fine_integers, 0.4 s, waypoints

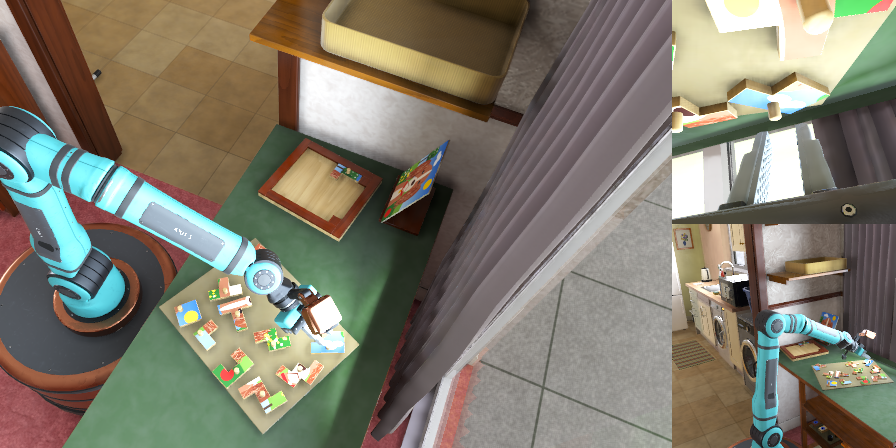R 790 -161 61, 70 -32 -64, 42 91 0, 22. Camera 782 -594 1239, 0 54 -84, 99 13 8
79013,-16095,6120,4903,22243,-2282,2219

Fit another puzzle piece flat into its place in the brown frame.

79182,-16951,5720,4940,22223,-2346,2219
